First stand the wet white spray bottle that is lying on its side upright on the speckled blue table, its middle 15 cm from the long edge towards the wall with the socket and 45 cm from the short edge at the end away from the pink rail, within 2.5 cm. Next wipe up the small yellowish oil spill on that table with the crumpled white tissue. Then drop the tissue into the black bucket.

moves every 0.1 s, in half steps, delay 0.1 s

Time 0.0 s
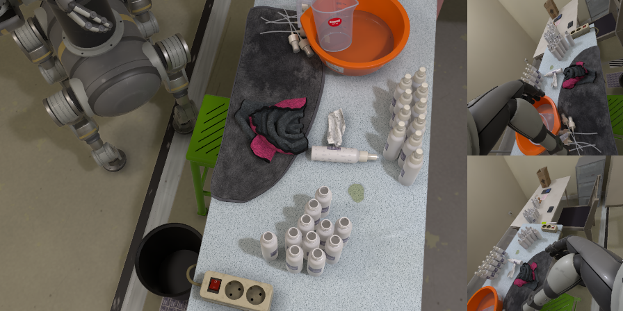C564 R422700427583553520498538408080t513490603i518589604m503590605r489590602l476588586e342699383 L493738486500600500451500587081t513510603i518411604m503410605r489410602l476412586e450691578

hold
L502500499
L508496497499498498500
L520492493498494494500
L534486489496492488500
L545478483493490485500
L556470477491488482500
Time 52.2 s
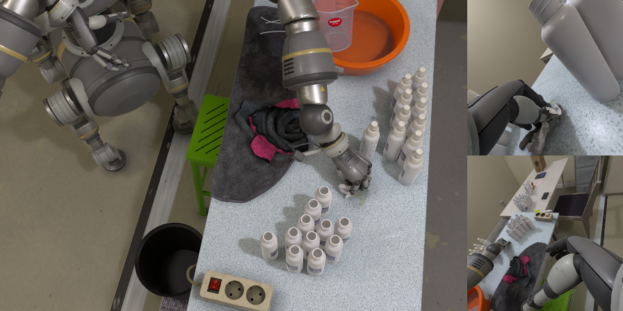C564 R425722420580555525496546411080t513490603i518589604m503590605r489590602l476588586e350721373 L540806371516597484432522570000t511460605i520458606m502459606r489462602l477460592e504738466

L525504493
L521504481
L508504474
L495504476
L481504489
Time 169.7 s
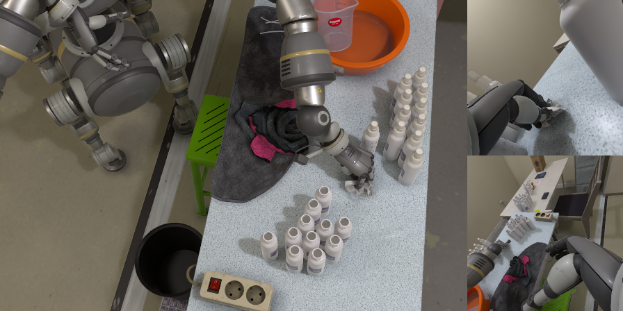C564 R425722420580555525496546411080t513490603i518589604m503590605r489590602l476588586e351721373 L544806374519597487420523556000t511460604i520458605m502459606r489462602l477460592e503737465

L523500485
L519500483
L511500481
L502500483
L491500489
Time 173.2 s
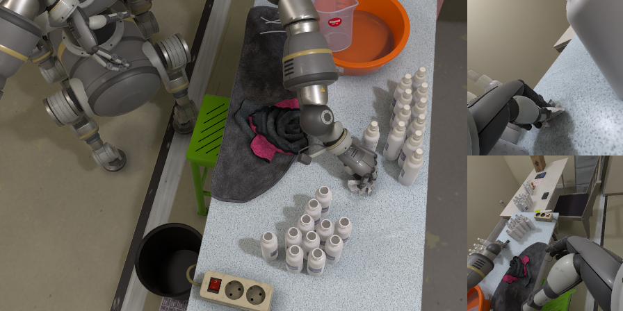C564 R425722420580555525496546411080t513490603i518589604m503590605r489590602l476588586e351721373 L546806374519597488420523556000t511460604i520458605m502459606r489462602l477460592e503739465

L514500479
L507500482
L499500486
L490498493
L482500499
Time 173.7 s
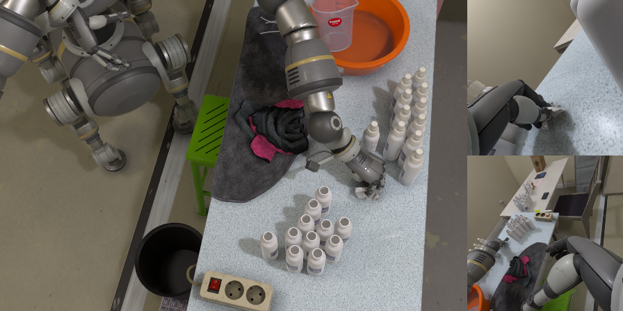C564 R425722420580555525496546411080t513490603i518589604m503590605r489590602l476588586e351721373 L549806370519597488420522556000t511460604i520458605m502459606r489462602l477460592e501741460

L476500508
L475500514
L482500519
L489500519
L499500516
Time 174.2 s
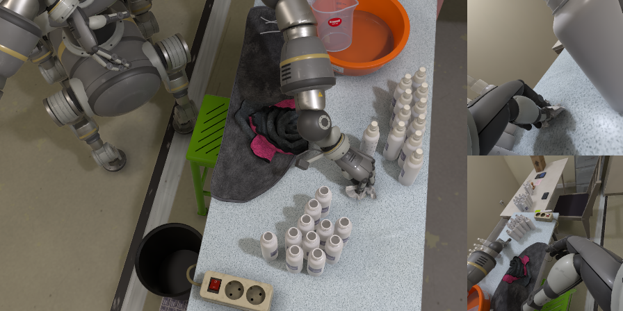C564 R425722420580555525496546411080t513490603i518589604m503590605r489590602l476588586e351721373 L543806371519597487420523556000t511460604i520458605m502459606r489462602l477460592e502739464

L507500512
L516500505
L522500496
L523500487
L521500481
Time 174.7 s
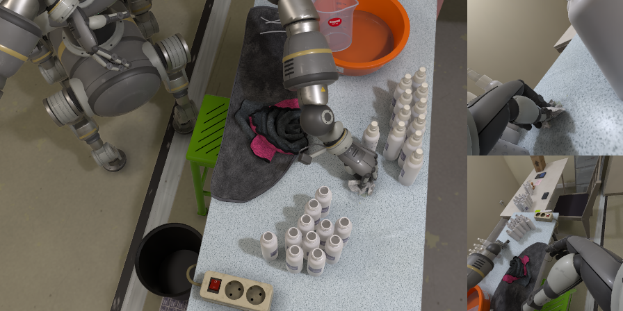C564 R425722420580555525496546411080t513490603i518589604m503590605r489590602l476588586e351721373 L546806374519597487420523556000t511460604i520458605m502459606r489462602l477460592e503739465

L515500481
L507500482
L495500486
L487500493
L478500501
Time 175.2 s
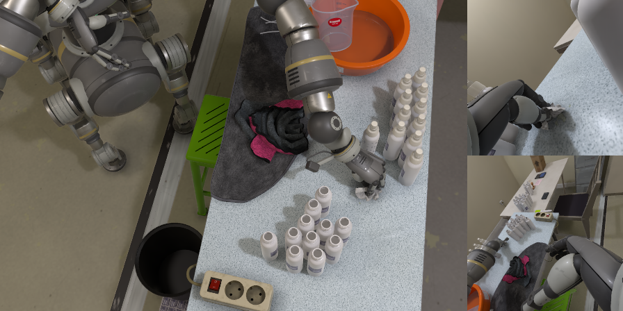C564 R425722420580555525496546411080t513490603i518589604m503590605r489590602l476588586e351721373 L548806370519597488420522556000t511460604i520458605m502459606r489462602l477460592e501741460

L476500508
L479500516
L483500521
L490498520
L499500516
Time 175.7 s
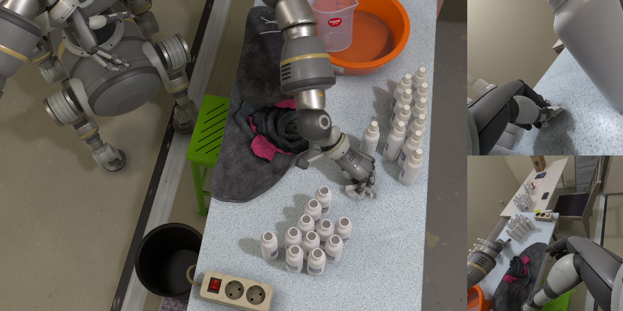C564 R425722420580555525496546411080t513490603i518589604m503590605r489590602l476588586e351721373 L543806372519597487420523556000t511460604i520458605m502459606r489462602l477460592e502739464

L510502510
L520500503
L524500495
L523500485
L518502481
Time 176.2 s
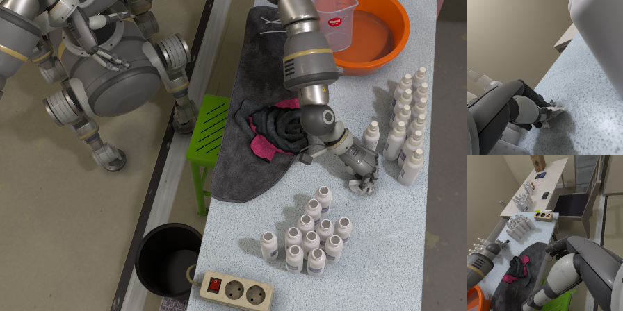C564 R425722420580555525496546411080t513490603i518589604m503590605r489590602l476588586e351721373 L546806374519597487420523556000t511460604i520458605m502459606r489462602l477460592e503739465

L513498480
L507486487
L502476493500502500500
L499470483500512500500
L498470468500524500500
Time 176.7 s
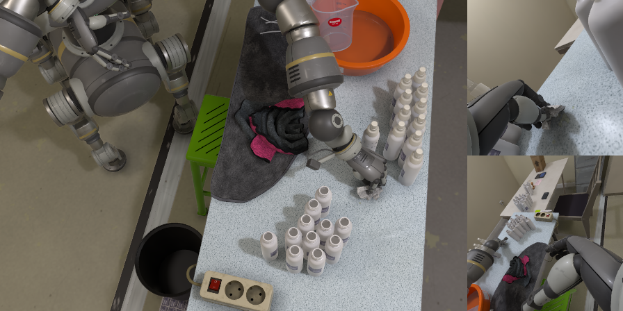C564 R425722420580555525496546411080t513490603i518589604m503590605r489590602l476588586e351721373 L549803370519597487421522556000t511460604i520458605m502459606r489462602l477460592e501739461

L496476462500526500500
L497482467500524500500
L498488481500514500500
L501496494
hold
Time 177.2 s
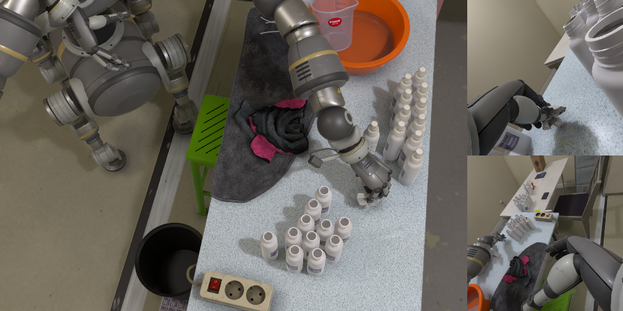C564 R425722420580555525496546411080t513490603i518589604m503590605r489590602l476588586e351721373 L549797362516597484433522571000t511460604i520458605m501459606r489462602l477460592e499739457

hold
hold
hold
hold
hold
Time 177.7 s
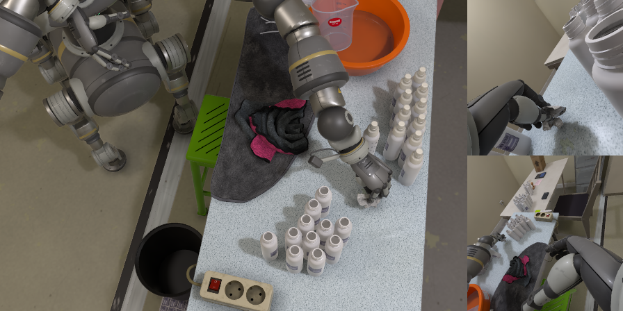C564 R425722420580555525496546411080t513490603i518589604m503590605r489590602l476588586e351721373 L549797362516597484433522571000t511460604i520458605m501459606r489462602l477460592e499740457

L495510509500498500500
L488522517500496500500
L485528519500496500500
L484528515500496500500
L486526508500496500500
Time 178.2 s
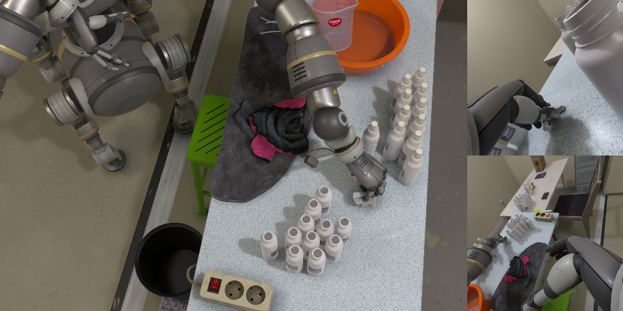C564 R425722420580555525496546411080t513490603i518589604m503590605r489590602l476588586e351721373 L546801365516597485432522569000t511460604i520458605m501459606r489462602l477460592e501739460

L487522503500496500500
L489514509
L489506519
L497500522
L505498519
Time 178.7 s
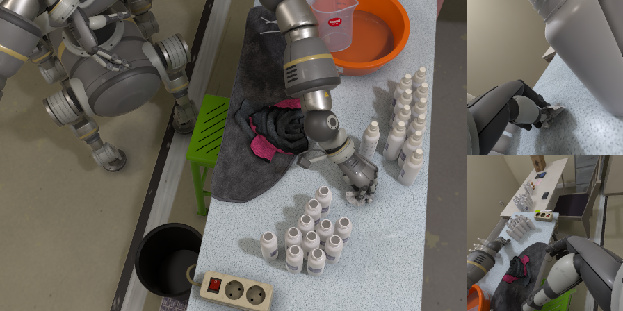C564 R425722420580555525496546411080t513490603i518589604m503590605r489590602l476588586e351721373 L543806368517597485430522568000t511460604i520458605m501459606r489462602l477460592e502740462

L514500512
L521500504
L522500496
L520500487
L515500481
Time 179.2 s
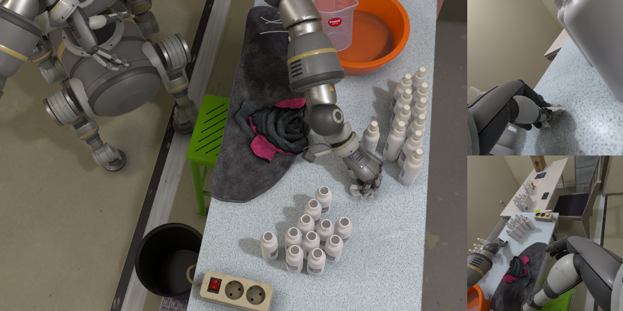C564 R425722420580555525496546411080t513490603i518589604m503590605r489590602l476588586e351721373 L547806370517597485430522568000t511460604i520458605m501459606r489462602l477460592e503740464

L510500477
L499500478
L489500483
L482500493
L477500503
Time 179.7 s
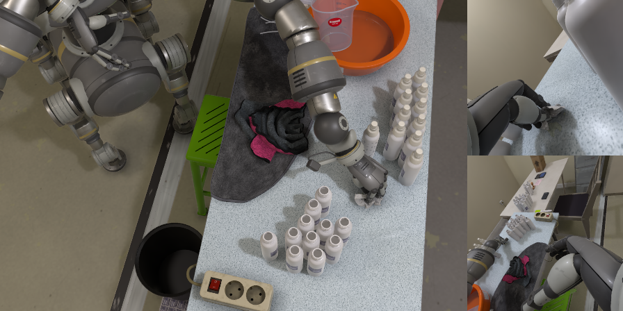C564 R425722420580555525496546411080t513490603i518589604m503590605r489590602l476588586e351721373 L548806365517597485430522568000t511460604i520458605m501459606r489462602l477460592e500742458

L479500511
L482500516
L489500521
L497500522
L507500520
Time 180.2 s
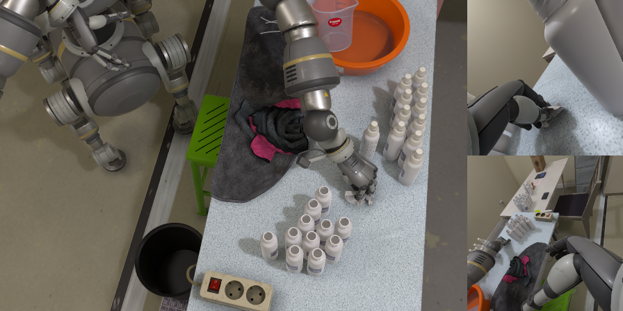C564 R425722420580555525496546411080t513490603i518589604m503590605r489590602l476588586e351721373 L543806368517597485430522568000t511460604i520458605m501459606r489462602l477460592e502739462

L514500512
L521500501
L524500492
L521500484
L514500479
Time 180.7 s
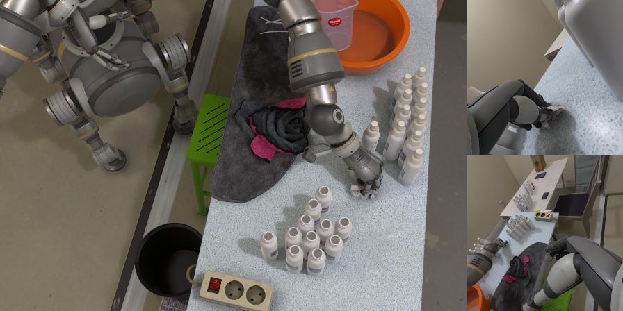C564 R425722420580555525496546411080t513490603i518589604m503590605r489590602l476588586e351721373 L547806371517597485430522568000t511460604i520458605m501459606r489462602l477460592e502739463

L505500476
L497500480
L486500485
L481500495
L478500504
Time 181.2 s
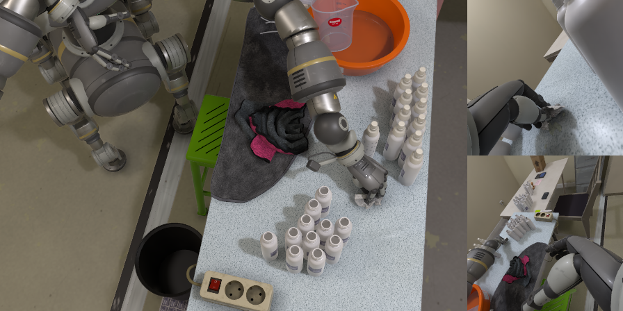C564 R425722420580555525496546411080t513490603i518589604m503590605r489590602l476588586e351721373 L548806365517597485430522568000t511460604i520458605m501459606r489462602l477460592e500741458

L480500513
L485500519
L490500523
L499500521
L509500518
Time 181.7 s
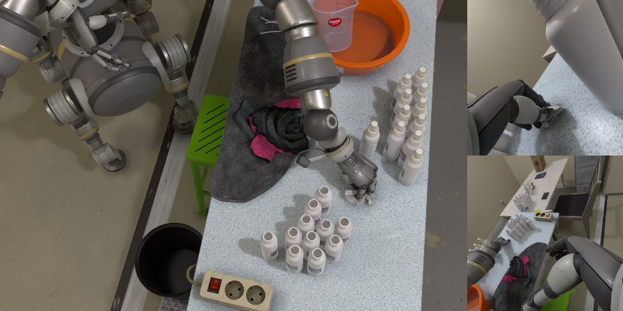C564 R425722420580555525496546411080t513490603i518589604m503590605r489590602l476588586e351721373 L543806368517597485430523568000t511460604i520458605m501459606r489462602l477460592e502739463

L517500509
L523500500
L523500490
L519500483
L511500479
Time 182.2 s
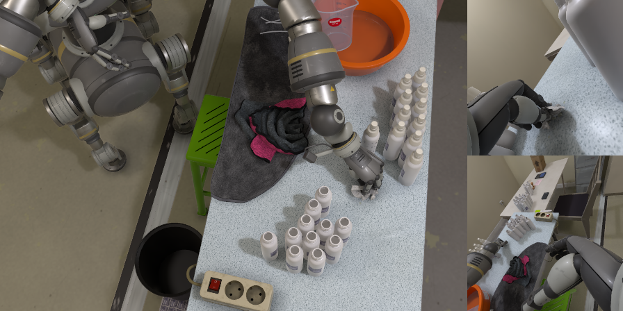C564 R425722420580555525496546411080t513490603i518589604m503590605r489590602l476588586e351721373 L547806370517597485430522568000t511460604i520458605m501459606r489462602l477460592e502739463

L503500478
L493500480
L489500486
L491500492
L496500498
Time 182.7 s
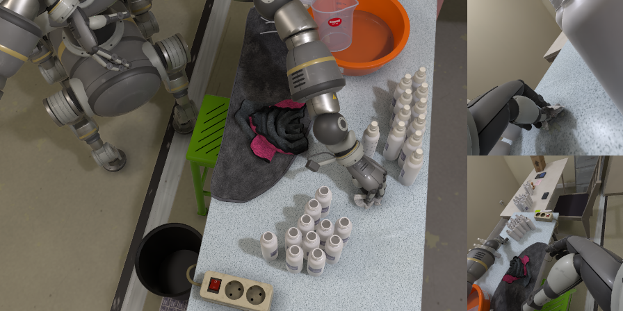C564 R425722420580555525496546411080t513490603i518589604m503590605r489590602l476588586e351721373 L548806365517597485430522568000t511460604i520458605m501459606r489462602l477460592e499741458

hold
hold
hold
hold
hold
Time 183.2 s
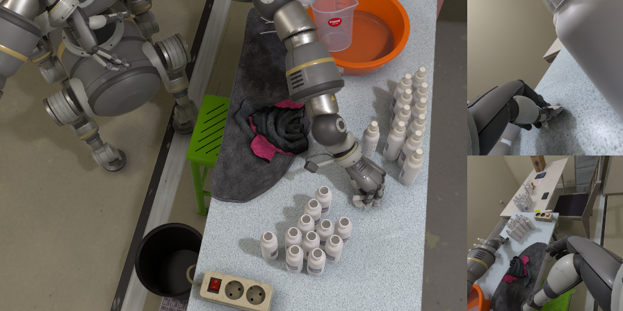C564 R425722420580555525496546411080t513490603i518589604m503590605r489590602l476588586e351721373 L547806365517597485430522568000t511460604i520458605m501459606r489462602l477460592e499741457

L490500503
L480500507
L479500516
L483500521
L493500523
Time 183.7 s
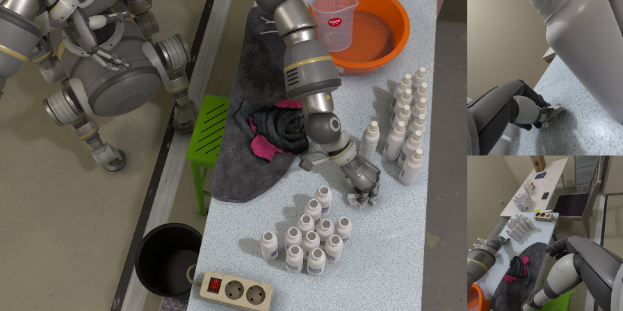C564 R425722420580555525496546411080t513490603i518589604m503590605r489590602l476588586e351721373 L544806366517597485430522568000t511460604i520458605m501459606r489462602l477460592e501739460

L501500522
L512500516
L518500507
L523500497
L521500489
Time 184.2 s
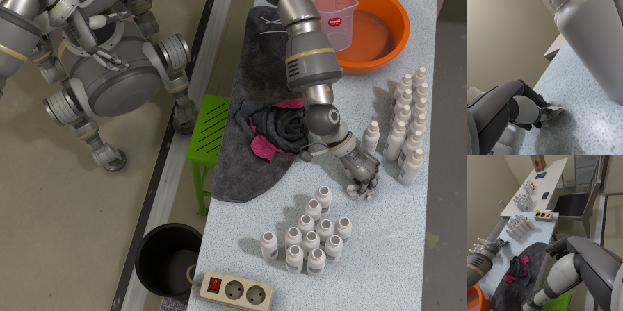C564 R425722420580555525496546411080t513490603i518589604m503590605r489590602l476588586e351721373 L544806371517597485430523568000t511460604i520458605m501459606r489462602l477460592e503738464

L518500481
L510500477
L501500479
L493500480
L484500489e499508496
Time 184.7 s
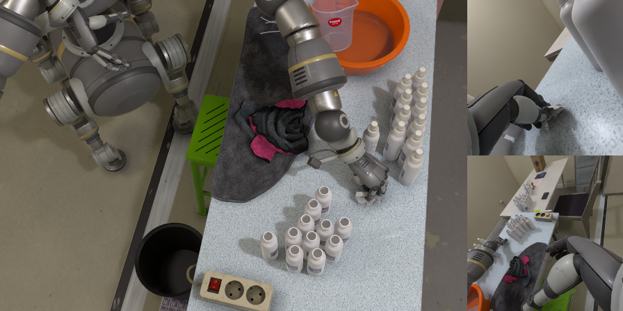C564 R425722420580555525496546411080t513490603i518589604m503590605r489590602l476588586e351721373 L549806366517597485430522568000t511460604i520458605m501459606r489462602l477460592e500741459

L479500499e506504511
L479500509e512500519
L479500516e514496525
L486500521e514494527
L494498522
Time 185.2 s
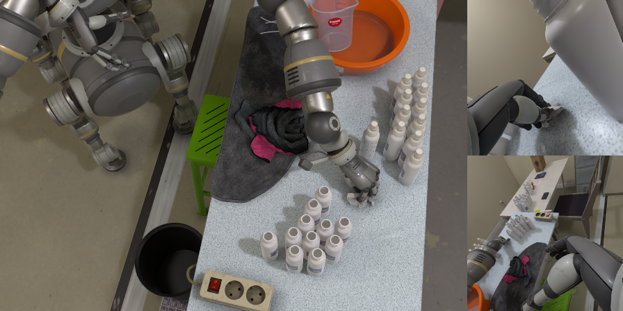C564 R425722420580555525496546411080t513490603i518589604m503590605r489590602l476588586e351721373 L544806366517597485430522568000t511460604i520458605m501459606r489462602l477460592e501741461

L505500519
L514502515
L519502505
L523498497
L520500487
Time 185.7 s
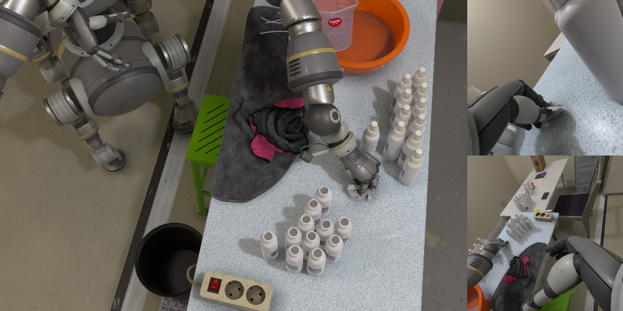C564 R425722420580555525496546411080t513490603i518589604m503590605r489590602l476588586e351721373 L545806371517597485430523568000t511460604i520458605m501459606r489462602l477460592e503740465

L517502479
L509500478
L499500478
L489500483
L484500489
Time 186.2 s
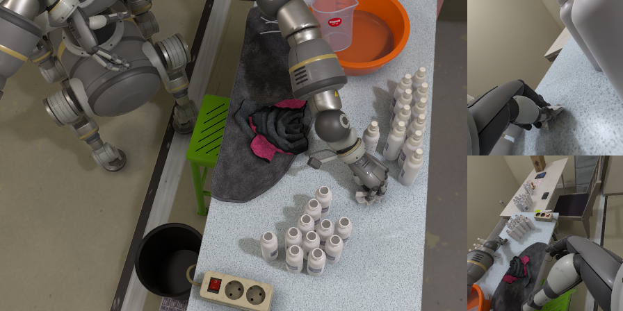C564 R425722420580555525496546411080t513490603i518589604m503590605r489590602l476588586e351721373 L549806366517597485430522568000t511460604i520458605m501459606r489462602l477460592e500743459

L480498500
L477498510
L482500519
L487502523
L497500522
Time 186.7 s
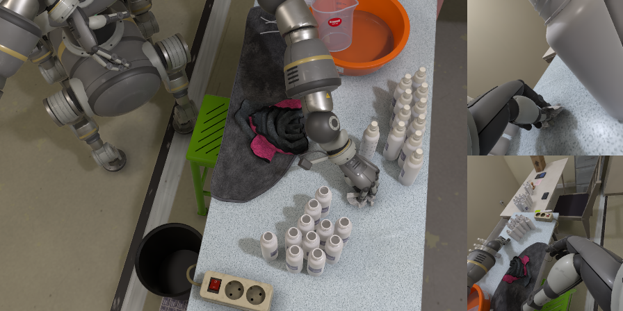C564 R425722420580555525496546411080t513490603i518589604m503590605r489590602l476588586e351721373 L544806367517597485430523568000t511460604i520458605m501459606r489462602l477460592e501741462

L505500519
L514500512
L520500503
L524502495
L522502486
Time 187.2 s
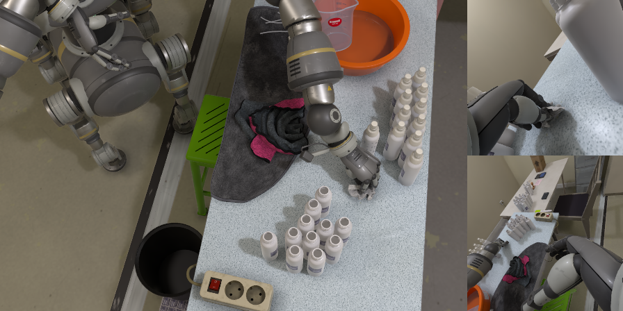C564 R425722420580555525496546411080t513490603i518589604m503590605r489590602l476588586e351721373 L546806371517597485430522568000t511460604i520458605m501459606r489462602l477460592e503740465

L514500479
L507498477
L497500480
L488502484
L482500493
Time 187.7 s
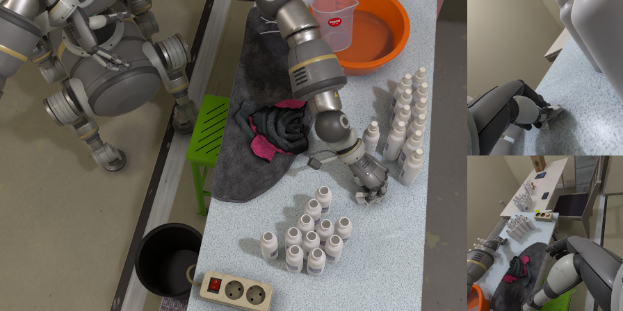C564 R425722420580555525496546411080t513490603i518589604m503590605r489590602l476588586e351721373 L549806366517597485430522568000t511460604i520458605m501459606r489462602l477460592e500742459

L478498501
L479498511
L482500519
L490500513
hold
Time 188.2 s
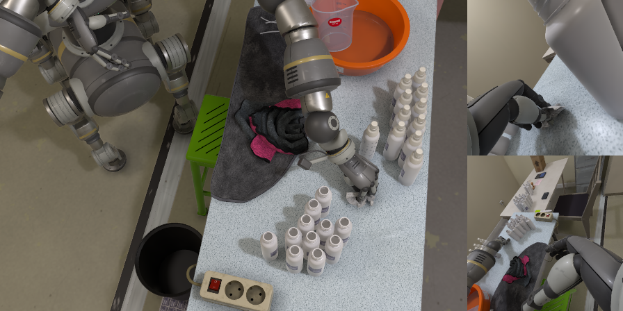C564 R425722420580555525496546411080t513490603i518589604m503590605r489590602l476588586e351721373 L544806367517597485430522568000t511460604i520458605m501459606r489462602l477460592e501740462

hold
hold
L500500510
L502500519
L509500518
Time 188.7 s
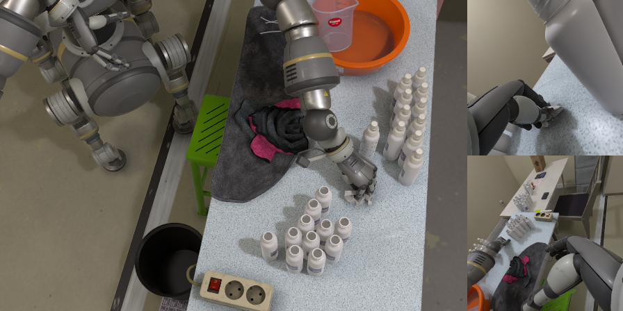C564 R425722420580555525496546411080t513490603i518589604m503590605r489590602l476588586e351721373 L543806368517597485430522568000t511460604i520458605m501459606r489462602l477460592e502740463

L516500511
L521500501
L522500493
L519500483
L514500479
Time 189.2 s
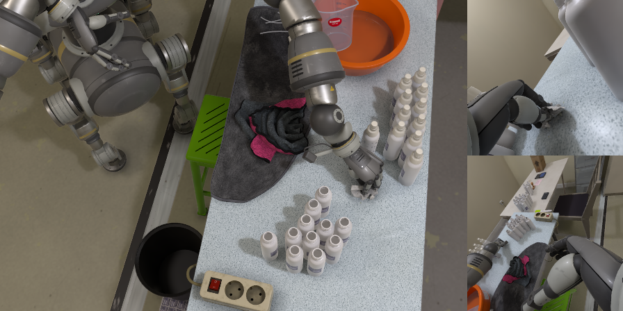C564 R425722420580555525496546411080t513490603i518589604m503590605r489590602l476588586e351721373 L547806370517597485430522568000t511460604i520458605m501459606r489462602l477460592e503740464

L505500476
L497500480
L486500485
L481500495
L476500505
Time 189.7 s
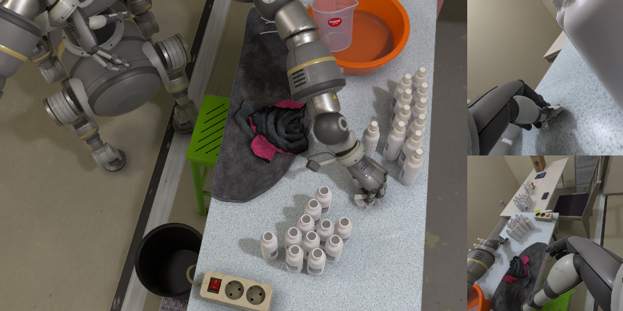C564 R425722420580555525496546411080t513490603i518589604m503590605r489590602l476588586e351721373 L548806365517597485430522568000t511460604i520458605m501459606r489462602l477460592e500742458

L478500514
L485500519
L491500522
L501500522
L511500517
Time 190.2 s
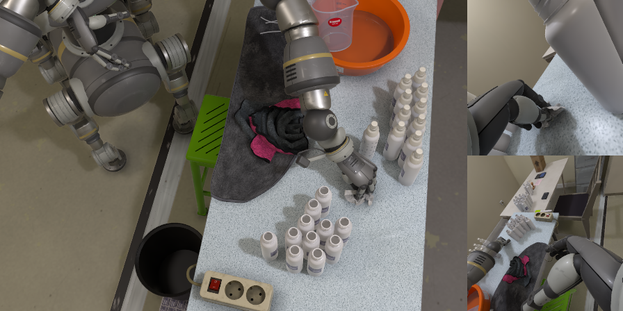C564 R425722420580555525496546411080t513490603i518589604m503590605r489590602l476588586e351721373 L543806368517597485430523568000t511460604i520458605m501459606r489462602l477460592e502739463

L517500509
L523500500
L521500489
L518500481
L511500479
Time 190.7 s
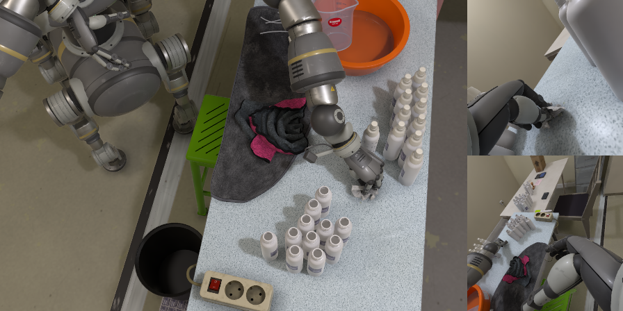C564 R425722420580555525496546411080t513490603i518589604m503590605r489590602l476588586e351721373 L547806370517597485430522568000t511460604i520458605m501459606r489462602l477460592e502740463

L503500478
L494500482
L486500488
L479500499
L476500505e509496515
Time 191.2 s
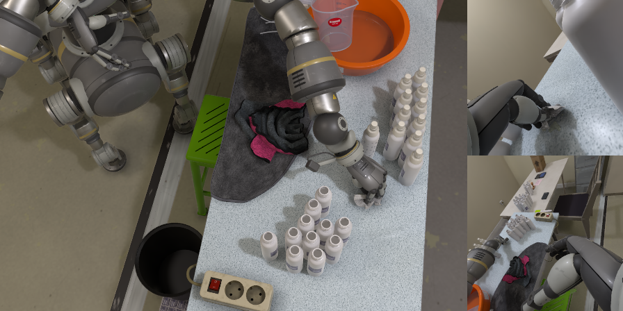C564 R425722420580555525496546411080t513490603i518589604m503590605r489590602l476588586e351721373 L548806365517597485430522568000t511460604i520458605m501459606r489462602l477460592e500742458

L481500515e514500525
L486500521e516500531
L493498523
L501500522
L513500513
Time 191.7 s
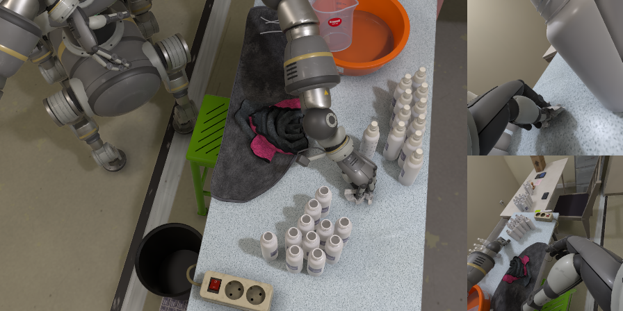C564 R425722420580555525496546411080t513490603i518589604m503590605r489590602l476588586e351721373 L543806369517597485430523568000t511460604i520458605m501459606r489462602l477460592e503741464

L519500505
L523500497
L521500491
L513490490
L504478492
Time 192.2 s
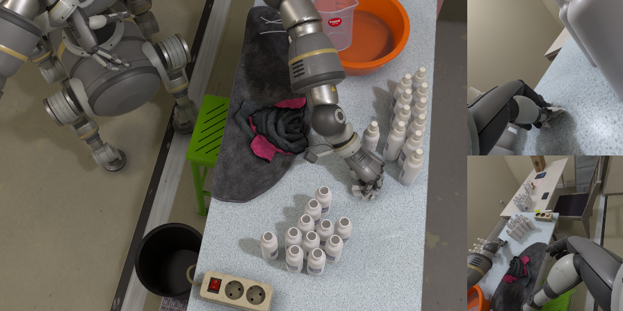C564 R425722420580555525496546411080t513490603i518589604m503590605r489590602l476588586e351721373 L548806370517597485430522568000t511460604i520458605m501459606r489462602l477460592e503741464

L501470484500502500500
L499470473500506500500
L501474469500508500500
L502480470500506500500
L501490482
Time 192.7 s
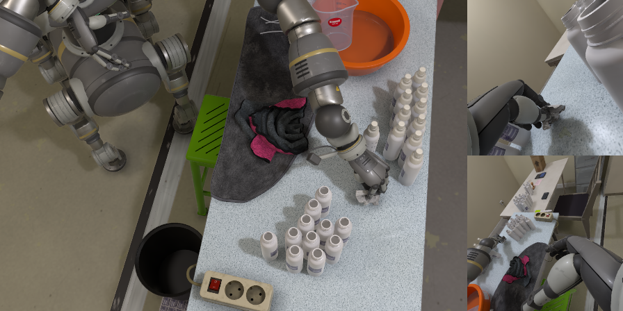C564 R425722420580555525496546411080t513490603i518589604m503590605r489590602l476588586e351721373 L548799365516597484432522570000t511460604i520458605m501459606r489462602l477460592e501740460

hold
hold
L500498500
hold
hold
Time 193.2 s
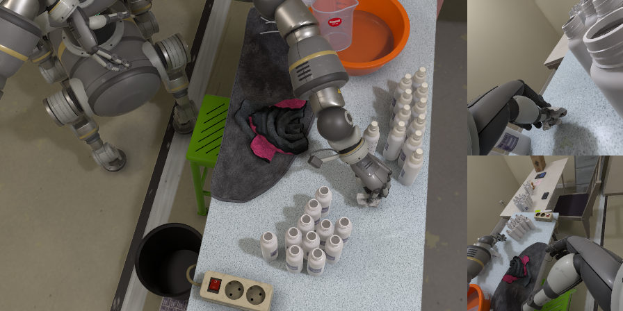C564 R425722420580555525496546411080t513490603i518589604m503590605r489590602l476588586e351721373 L548797362516597484433522571000t511460604i520458605m501459606r489462602l477460592e499740458

hold
hold
hold
hold
hold
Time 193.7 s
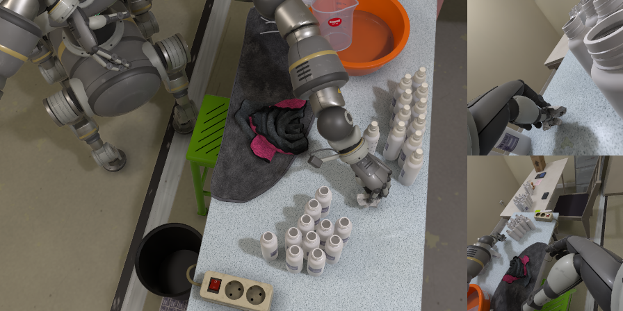C564 R425722420580555525496546411080t513490603i518589604m503590605r489590602l476588586e351721373 L548797362516597484433522571000t511460604i520458605m501459606r489462602l477460592e499740458

hold
L496510508500498500500
L492522516500496500500
L492528516500496500500
L493530513500496500500
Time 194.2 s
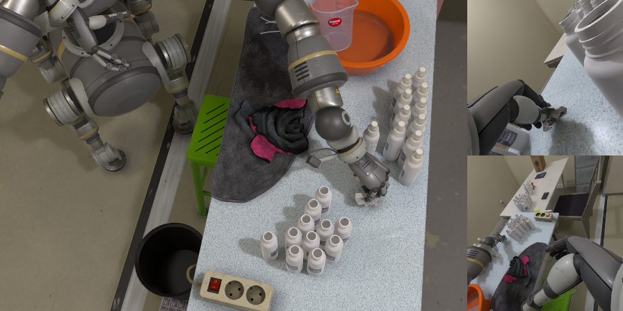C564 R425722420580555525496546411080t513490603i518589604m503590605r489590602l476588586e351721373 L548799364516597484432522570000t511460604i520458605m501459606r489462602l477460592e500740459

L496528511500496500500
L496522508500496500500
L494512505
L488504504
L483500508
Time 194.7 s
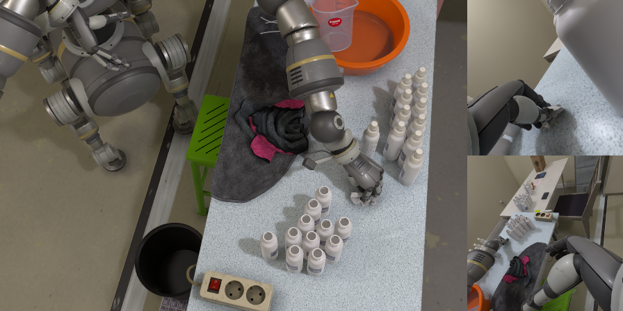C564 R425722420580555525496546411080t513490603i518589604m503590605r489590602l476588586e351721373 L546806366517597485430522568000t511460604i520458605m501459606r489462602l477460592e501742461

L481498512
L483498511
L486500505
L496502498
L504502492
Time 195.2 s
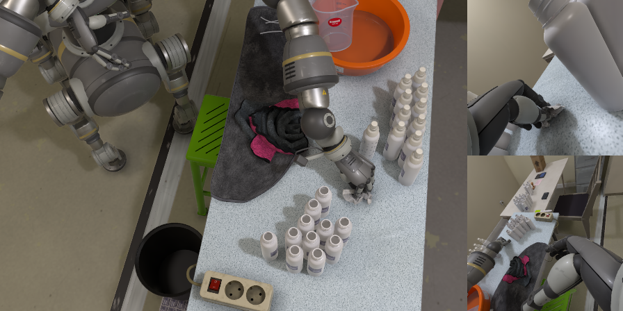C564 R425722420580555525496546411080t513490603i518589604m503590605r489590602l476588586e351721373 L541806369517597485430523568000t511460604i520458605m501459606r489462602l477460592e503740464

L509500485
L514500482e492518483
L513500485e495520486
L511502491e497516492
L502500499
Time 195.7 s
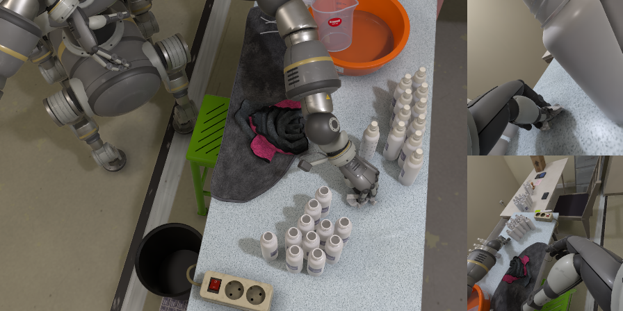C564 R425723420580555525496546411080t513490603i518589604m503590605r489590602l476588586e351721373 L544806365516597485430522568000t511460604i520458605m501459606r489462602l477460592e501743460

L493498508
L488500514
L486500518
L489498516
L494500512
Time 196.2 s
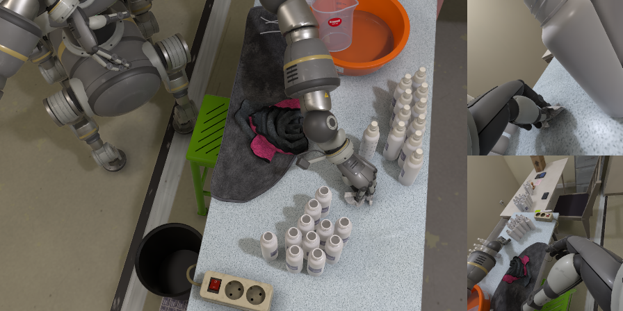C564 R425722420580555525496546411080t513490603i518589604m503590605r489590602l476588586e351721373 L543806367517597485430522568000t511460604i520458605m501459606r489462602l477460592e502742463

L501502504
L509500495
L517500489
L519500488
L518500491
